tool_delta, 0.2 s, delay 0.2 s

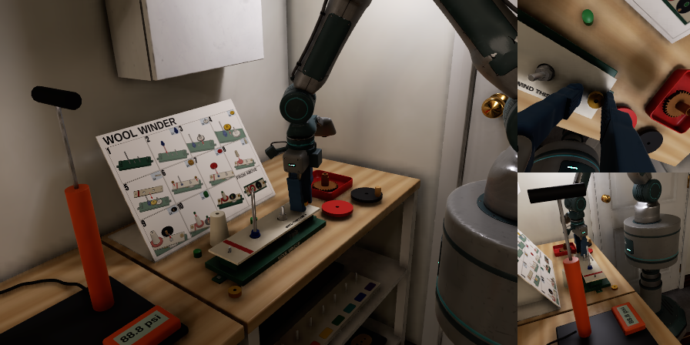R 87 456 955, 5 99 11, 44 -12 89, 34. Base. Camera 517, -2 37 93, 100 6 0

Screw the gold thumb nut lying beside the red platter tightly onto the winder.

R500499500500500500476 B500500500
